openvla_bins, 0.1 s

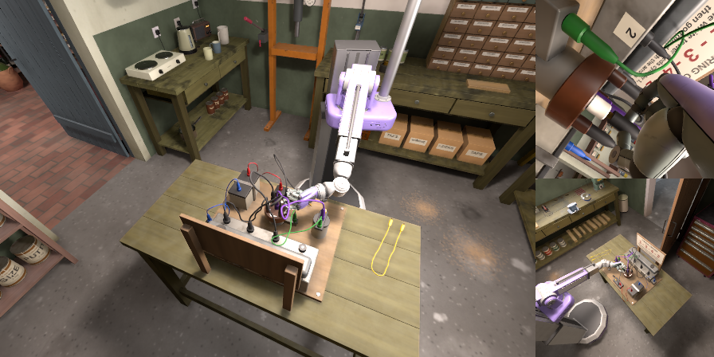R 61 72 1001, -91 -24 33, -40 68 -61, 0, tips 17 35 104, 19 60 105, 7 33 70, -8 29 64, -17 31 57. Base. Camera 1762, -2 -69 -72

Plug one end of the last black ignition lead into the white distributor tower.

128 129 130 128 128 128 0 128 128 128 128 128 128 128 128 128 128 128 128 128 128 128 128 128 128
